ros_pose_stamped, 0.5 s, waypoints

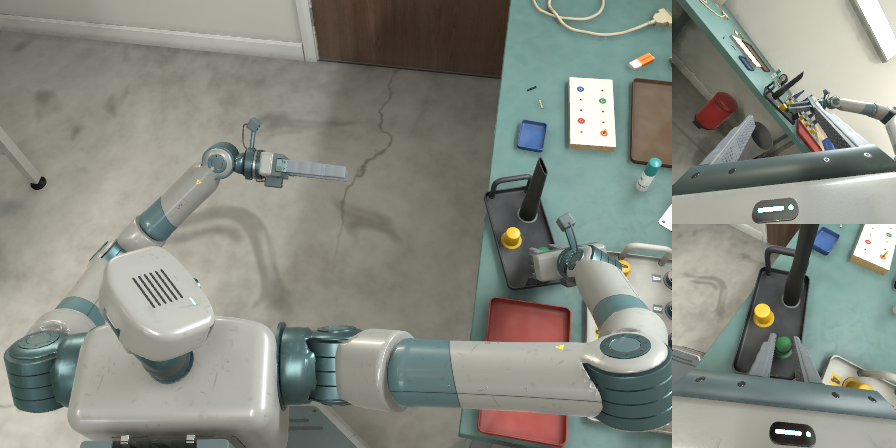R 383 -649 925, 56 10 -82, 17 -99 0, 30. L 542 -234 1011, -12 -99 -10, -51 -3 86, 112. Camera -264 -326 2213, 49 7 -87, 0 -100 -8
right_pose: {position: {x: 0.3827, y: -0.6490, z: 0.9252}, orientation: {x: -0.951, y: -0.082, z: -0.298, w: 0.027}}
right_gripper: {position: 0.0298}
left_pose: {position: {x: 0.5420, y: -0.2339, z: 1.0110}, orientation: {x: 0.704, y: -0.234, z: 0.134, w: 0.657}}
left_gripper: {position: 0.1120}

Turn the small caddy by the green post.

right_pose: {position: {x: 0.4086, y: -0.6491, z: 0.9256}, orientation: {x: -0.916, y: -0.267, z: -0.289, w: 0.084}}
right_gripper: {position: 0.0201}
left_pose: {position: {x: 0.5172, y: -0.3194, z: 0.9652}, orientation: {x: 0.720, y: -0.122, z: 0.056, w: 0.681}}
left_gripper: {position: 0.1090}
